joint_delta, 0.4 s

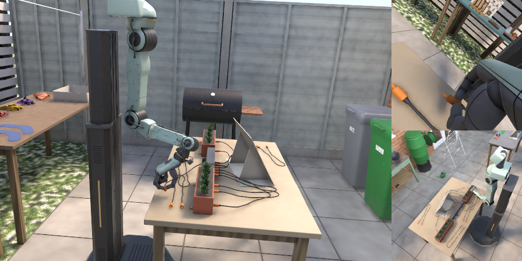R joints 25 -11 95 -25 -112 141, 232 -177 38, 1 -5 -100, -98 -20 0, 0, tips 23 43 128, 25 68 131, 8 54 76, -14 52 67. Torso joints 832. Base. Camera 420 -1628 803, -3 95 -30, 100 5 5

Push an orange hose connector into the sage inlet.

R444483563448520381500t501507497i501491495m500499501r500500500 B500500500
